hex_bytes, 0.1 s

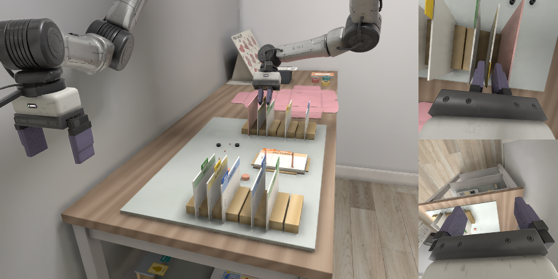R -269 219 491, 0 100 0, -94 0 34, 94. L 182 349 1124, -20 81 -55, -94 0 34, 18. Base. Camera 1224, -2 40 92, 100 6 0

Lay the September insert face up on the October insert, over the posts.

8008008008008008000007E28038238027F8801FFF800800800
